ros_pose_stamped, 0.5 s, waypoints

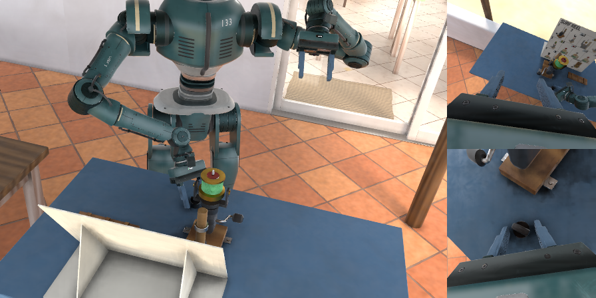R 425 -56 16, 52 22 -83, 39 -92 0, 52. L 398 267 435, 69 -18 -70, -25 -97 -1, 68. Base. Camera 1524 -261 970, -81 20 -56, 19 98 9
right_pose: {position: {x: 0.4250, y: -0.0563, z: 0.0156}, orientation: {x: -0.937, y: -0.190, z: -0.288, w: 0.059}}
right_gripper: {position: 0.0519}
left_pose: {position: {x: 0.3985, y: 0.2671, z: 0.4350}, orientation: {x: 0.914, y: -0.118, z: 0.385, w: 0.047}}
left_gripper: {position: 0.0683}
base: {forward: 0.0000, left: 0.0000, turn_left: 0.000}

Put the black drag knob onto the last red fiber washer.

right_pose: {position: {x: 0.4260, y: -0.0561, z: 0.0186}, orientation: {x: -0.937, y: -0.190, z: -0.288, w: 0.060}}
left_pose: {position: {x: 0.3985, y: 0.2670, z: 0.4352}, orientation: {x: 0.914, y: -0.118, z: 0.385, w: 0.047}}
base: {forward: -0.0001, left: 0.0001, turn_left: 0.000}
